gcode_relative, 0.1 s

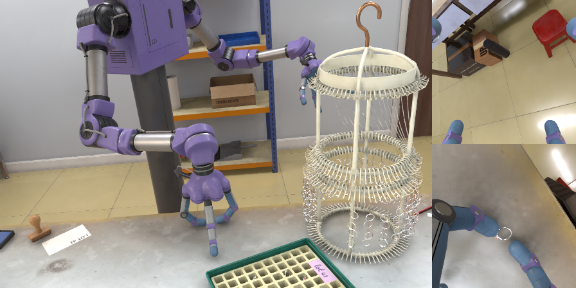R 525 -472 763, 0 0 -100, 84 54 0, 25, tips 0 -23 162, 144 0 159, 0 23 162, -143 0 160. L 668 327 898, 54 -55 -64, -72 -70 -1, 195, tips 0 110 179, 110 0 179, 0 -110 179, -110 0 179. Camera 1049 -1260 1458, -47 78 -42, 88 47 -11

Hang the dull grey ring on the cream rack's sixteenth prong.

T1 G91 G1 X0.1 Y0.4 Z-1.5 A0.0 B0.0 C0.0 S25.6
